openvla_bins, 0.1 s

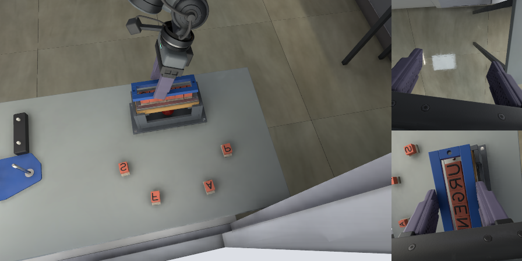R -90 -112 660, -37 60 71, -20 -80 57, 55. L 486 -129 523, -11 53 84, -99 -8 -8, 94. Base. Camera 1536, 5 -39 -92

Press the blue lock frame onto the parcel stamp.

128 128 128 128 128 128 121 128 128 128 128 128 128 255 128 128 128
